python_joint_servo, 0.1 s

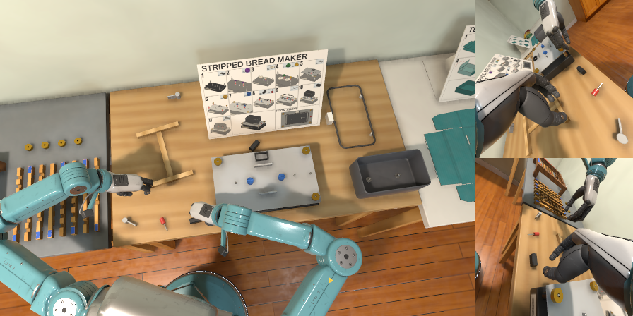R joints 98 29 -79 122 82 -64 15, 397 17 125, 0 0 -100, 20 98 0, 8, tips 16 30 123, 16 62 124, 7 44 74. L joints 113 79 -92 128 105 -60 -13, 420 242 143, 0 0 -100, -49 87 0, 35, tips 15 -22 124, 24 -72 125, 6 -72 125. Torso joints 212. Base. Camera 268 -124 1195, 31 8 -95, 26 -97 0
right.servo_j([1.705, 0.510, -1.376, 2.123, 1.432, -1.114, 0.267])
right.gripper.move(0.008)
right.move_thumb(0.016, 0.030, 0.123)
right.move_index(0.016, 0.062, 0.124)
right.move_middle(0.007, 0.044, 0.074)
left.servo_j([1.979, 1.382, -1.598, 2.234, 1.840, -1.044, -0.232])
left.gripper.move(0.035)
left.move_thumb(0.015, -0.022, 0.124)
left.move_index(0.024, -0.072, 0.125)
left.move_middle(0.006, -0.072, 0.125)
torso.move(0.212)
base.move(0.000, 0.000, 0.000)

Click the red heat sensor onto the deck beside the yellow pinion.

right.servo_j([1.672, 0.441, -1.392, 2.091, 1.470, -1.094, 0.128])
right.gripper.move(0.001)
right.move_thumb(0.017, 0.038, 0.121)
right.move_index(0.017, 0.054, 0.122)
right.move_middle(0.007, 0.043, 0.072)
left.move_thumb(0.016, -0.021, 0.124)
left.move_middle(0.007, -0.072, 0.125)
